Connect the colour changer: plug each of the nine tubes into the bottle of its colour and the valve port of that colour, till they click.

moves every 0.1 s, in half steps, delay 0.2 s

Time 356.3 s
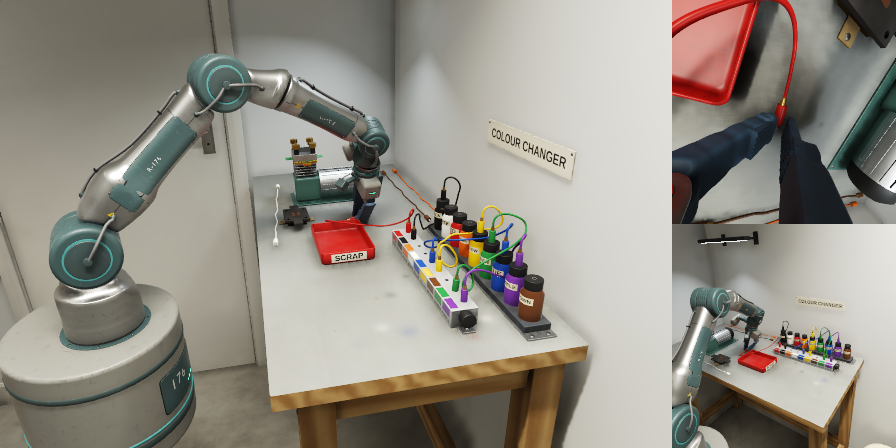C522 R509617553489593536473462588011e439517491

hold
R498500499500500500495
R498502499500500500495
R498502499500500500495
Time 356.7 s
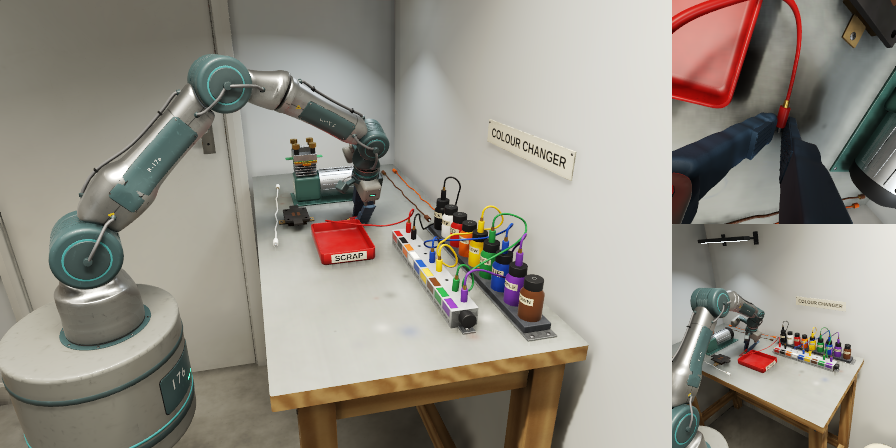C522 R509618553489593536473462588011e439517491

hold
hold
hold
hold
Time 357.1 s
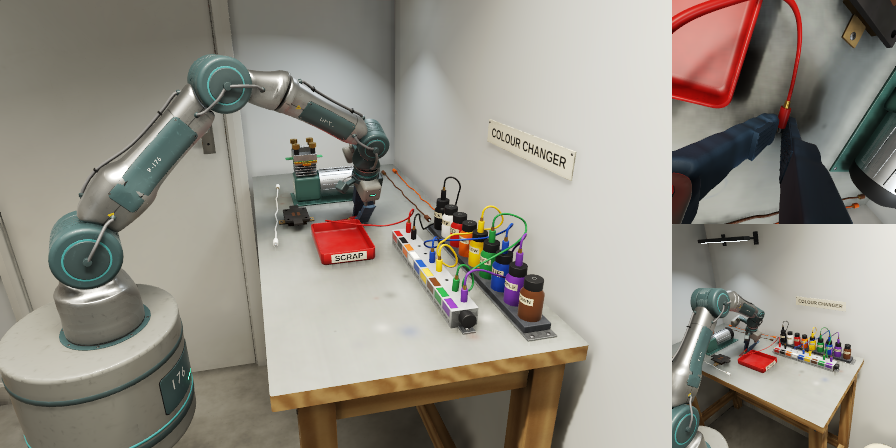C522 R509618553489593536473462588009e440517491

R496494499
R499486502
R516484514
R529486525
R524496522
R509500510500500500506
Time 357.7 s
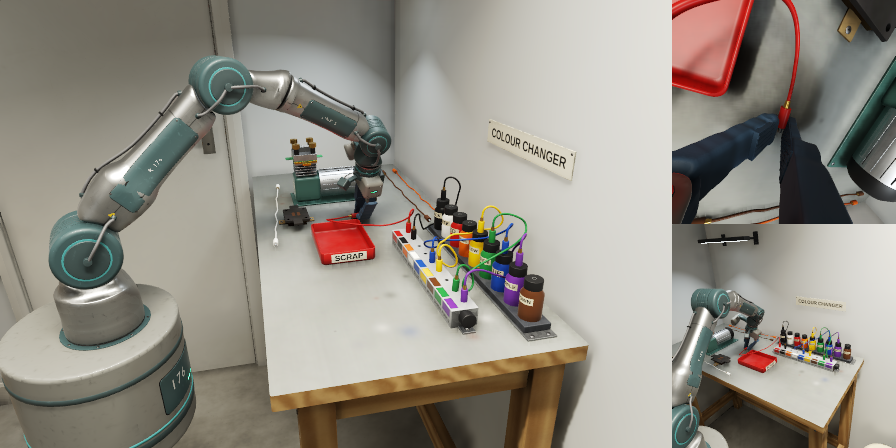C522 R513616556489593536473463589009e441520492

hold
hold
hold
R496492499501500498515
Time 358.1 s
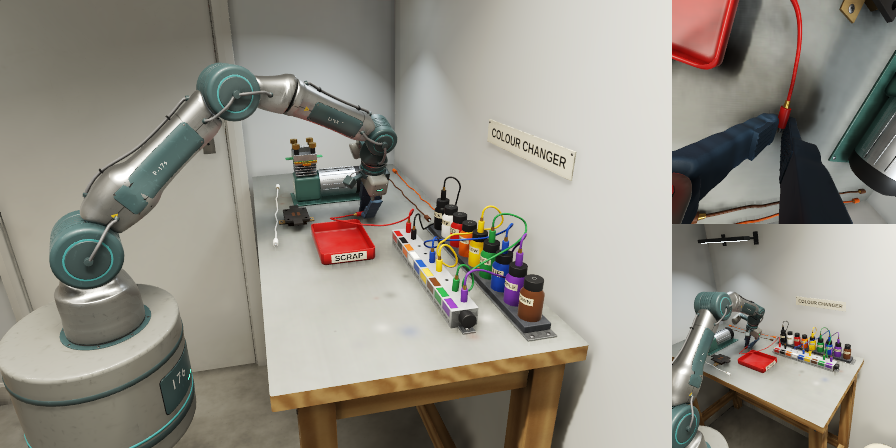C522 R514616557489593536473463589014e442522493

R496472499
R496456499
R498462499
hold
